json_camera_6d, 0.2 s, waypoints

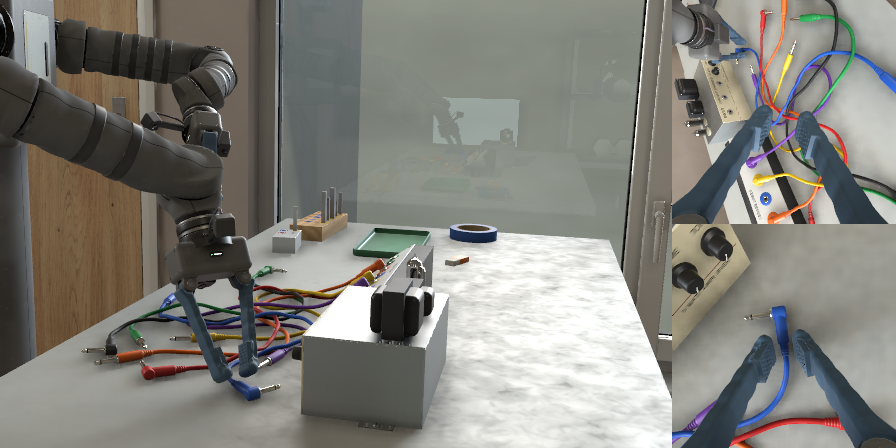R -125 176 1007, 26 93 -24, -82 8 -57, 19. L -206 -36 1331, 17 79 -59, -30 61 73, 25. Camera 388, 2 -98 -18
{"right": {"position": [-0.125, 0.176, 1.007], "rotation": [0.514, -0.348, -0.784, -0.816, 0.082, -0.572], "gripper": 0.019}, "left": {"position": [-0.206, -0.036, 1.331], "rotation": [-0.937, -0.053, -0.345, -0.305, 0.608, 0.733], "gripper": 0.025}}

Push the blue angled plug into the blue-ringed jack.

{"right": {"position": [-0.123, 0.187, 1.006], "rotation": [0.512, -0.351, -0.784, -0.816, 0.088, -0.572], "gripper": 0.019}, "left": {"position": [-0.206, -0.036, 1.331], "rotation": [-0.939, -0.052, -0.339, -0.299, 0.607, 0.736], "gripper": 0.026}}
